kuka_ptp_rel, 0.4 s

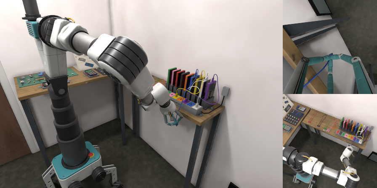R joints 66 90 -115 115 14 -28 -40, 471 -494 772, 54 -3 -84, -37 89 -27, 0, tips 0 -3 200, 6 4 198, -5 5 200. Torso joints 381. Base. Camera -181 -922 1358, 58 66 -47, 75 -66 0

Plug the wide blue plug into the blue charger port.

PTP_REL {A1 0.45, A2 2.07, A3 0.92, A4 2.83, A5 3.31, A6 -1.55, A7 -3.74}
GRIP(16.1)
SET_thumb({thumb_x 0.0, thumb_y 3.5, thumb_z -2.0})
SET_index({index_x -5.4, index_y -2.5, index_z -2.2})
SET_middle({middle_x 5.3, middle_y -2.8, middle_z -3.1})
